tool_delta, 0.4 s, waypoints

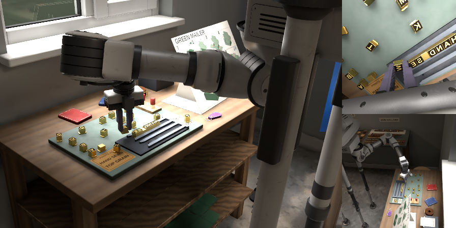R -128 551 1039, 0 100 0, 89 0 46, 17. Base. Camera 618, 1 44 90, 100 -3 0

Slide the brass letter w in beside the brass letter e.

R486501500500500594483 B500500500
